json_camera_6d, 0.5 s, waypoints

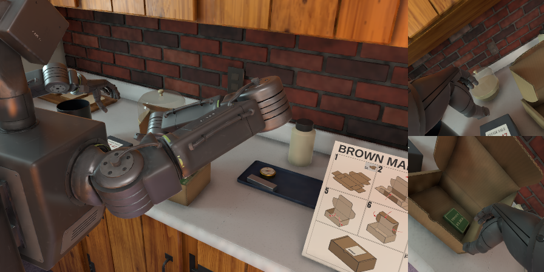R -76 93 1061, 1 88 47, 42 -42 80, 53, tips 13 8 105, 17 74 106, 4 74 106, -11 72 102, -24 73 92. L -307 -110 1182, 36 70 61, -44 71 -55, 54, tips 12 -6 105, 18 -72 106, 3 -73 106, -10 -73 102, -23 -75 91. Base. Camera 1589, 0 -89 -46
{"right": {"position": [-0.076, 0.093, 1.061], "rotation": [-0.905, -0.194, 0.378, 0.425, -0.425, 0.799], "gripper": 0.053, "thumb": [0.013, 0.008, 0.105], "index": [0.017, 0.074, 0.106], "middle": [0.004, 0.074, 0.106], "ring": [-0.011, 0.072, 0.102], "little": [-0.024, 0.073, 0.092]}, "left": {"position": [-0.307, -0.110, 1.182], "rotation": [0.823, 0.070, -0.564, -0.440, 0.708, -0.553], "gripper": 0.054, "thumb": [0.012, -0.006, 0.105], "index": [0.018, -0.072, 0.106], "middle": [0.003, -0.073, 0.106], "ring": [-0.010, -0.073, 0.102], "little": [-0.023, -0.075, 0.091]}, "base": [0.000, 0.000, 0.000]}

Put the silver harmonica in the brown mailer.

{"right": {"position": [0.056, 0.105, 1.053], "rotation": [-0.852, -0.238, 0.467, 0.524, -0.393, 0.756], "gripper": 0.042, "thumb": [0.013, 0.017, 0.104], "index": [0.018, 0.067, 0.105], "middle": [0.004, 0.067, 0.105], "ring": [-0.011, 0.068, 0.102], "little": [-0.023, 0.069, 0.092]}, "left": {"position": [-0.305, -0.110, 1.180], "rotation": [0.823, 0.072, -0.563, -0.440, 0.707, -0.553], "gripper": 0.054, "thumb": [0.012, -0.006, 0.105], "index": [0.018, -0.072, 0.106], "middle": [0.003, -0.073, 0.106], "ring": [-0.010, -0.073, 0.102], "little": [-0.023, -0.075, 0.091]}, "base": [0.000, 0.000, 0.001]}
